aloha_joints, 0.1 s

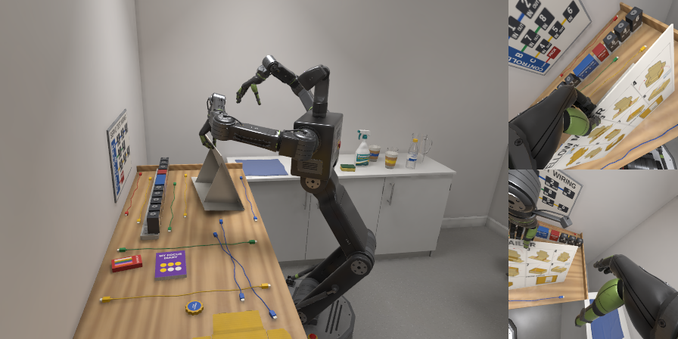R joints 128 49 -82 108 -87 98 -121, 428 -194 454, 0 0 -100, 100 0 0, 96, tips 15 -12 123, 21 106 124, 4 106 125, -13 107 122, -28 104 102. L joints 99 14 -84 77 81 -101 86, 522 31 267, -35 -14 -93, -84 -41 37, 0, tips 16 -41 124, 21 -54 126, 5 -52 125, -13 -48 122, -28 -49 109. Torso joints 441. Base. Camera -248 1558 781, 32 -88 -35, -94 -35 3
[1.737, 0.252, -1.460, 1.344, 1.422, -1.767, 1.500, 0.00, 0.016, -0.041, 0.124, 0.021, -0.054, 0.126, 0.005, -0.052, 0.125, -0.013, -0.048, 0.122, -0.028, -0.049, 0.109, 2.227, 0.861, -1.424, 1.891, -1.516, 1.715, -2.106, 1.00, 0.015, -0.012, 0.123, 0.021, 0.106, 0.124, 0.004, 0.106, 0.125, -0.013, 0.107, 0.122, -0.028, 0.104, 0.102, 0.441, 0.000, 0.000, 0.000]

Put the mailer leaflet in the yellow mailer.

[1.775, 0.226, -1.472, 1.408, 1.412, -1.800, 1.577, 0.00, 0.019, -0.072, 0.107, 0.019, -0.033, 0.116, 0.005, -0.044, 0.121, -0.012, -0.044, 0.119, -0.028, -0.050, 0.109, 2.227, 0.861, -1.424, 1.891, -1.516, 1.715, -2.107, 1.00, 0.015, -0.012, 0.123, 0.021, 0.106, 0.124, 0.004, 0.106, 0.125, -0.013, 0.107, 0.122, -0.028, 0.104, 0.102, 0.441, 0.000, 0.000, 0.000]
